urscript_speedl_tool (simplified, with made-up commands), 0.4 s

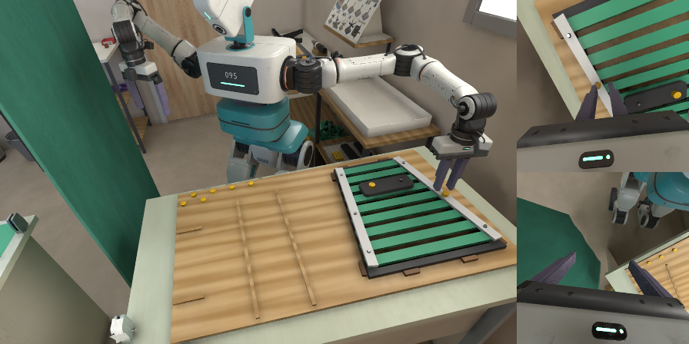R -427 458 952, 0 100 0, 87 0 -49, 128. L 493 638 640, 0 100 0, -100 0 -1, 27. Base. Camera 724, -6 64 77, 100 10 0

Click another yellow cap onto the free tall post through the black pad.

right: speedl(in_tool([0.000, 0.000, 0.000, 0.00, 0.00, 0.00]), a=5)
right: rq_move(0)
left: speedl(in_tool([-0.021, 0.229, -0.027, 0.00, 0.00, 0.00]), a=5)
left: rq_move(202)
set_base([0.000, 0.000, 0.000])
